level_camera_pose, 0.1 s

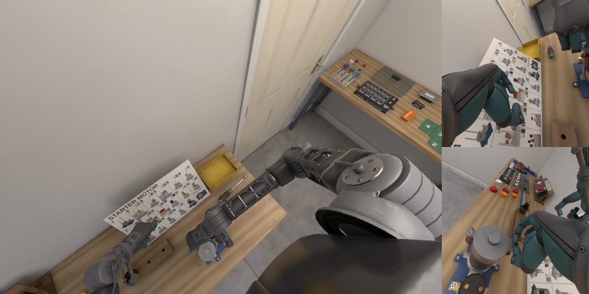R -87 828 -50, 3 100 -6, -88 0 -48, 0, tips 14 37 107, 23 56 109, 6 44 70, -10 41 62. L -287 794 -23, -1 100 0, -36 0 -93, 13, tips 17 -27 106, 18 -67 108, 6 -44 74, -10 -40 66. Base. Camera 1026, 0 90 43, 100 0 0
R478707237503600494412500452000t500500500i500500500m500500500r500500500 L428699244499600500464500407013t500500500i500500500m500500500r500500500 B500500500

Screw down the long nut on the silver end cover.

Rt505507495i498493496 L428699244500600500464500407013r500500499
